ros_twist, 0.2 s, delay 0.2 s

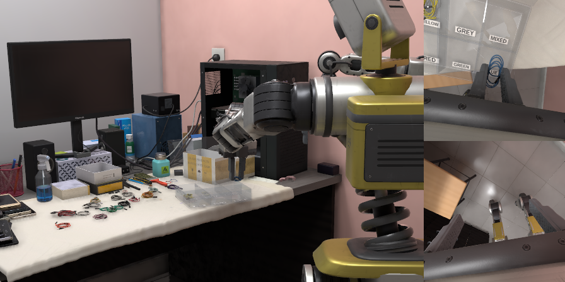R 397 68 240, 0 0 -100, 0 -100 0, 110. L 626 326 78, 13 6 -99, 44 -90 0, 22. Camera -1157 265 544, 98 8 -19, 7 -100 -2

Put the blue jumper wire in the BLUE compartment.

right_twist: {linear: {x: 0.000, y: 0.000, z: 0.000}, angular: {x: 0.00, y: 0.00, z: 0.00}}
right_gripper: {position: 0.110}
left_twist: {linear: {x: -0.001, y: 0.001, z: -0.099}, angular: {x: 0.00, y: 0.00, z: 0.00}}
left_gripper: {position: 0.022}
